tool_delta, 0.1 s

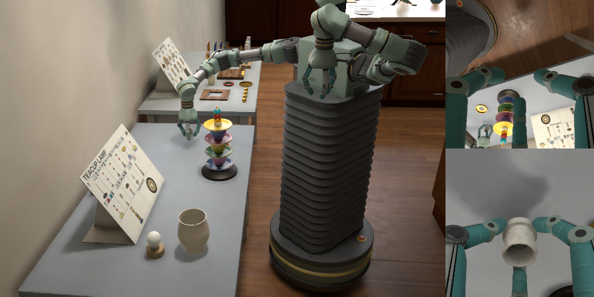R -190 910 1884, 0 100 0, 85 0 -53, 37, tips 0 -26 146, 23 13 146, -23 13 146. L 312 505 1348, 0 100 0, 6 0 -100, 41, tips 0 28 146, 25 -15 146, -25 -15 146. Base. Camera 1704, -1 47 89, 100 3 0

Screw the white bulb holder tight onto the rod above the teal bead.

R490517470499501470485t500509496i489494496m512493494 L500500500500500500499t500500500i500500500m500500500 B500500500
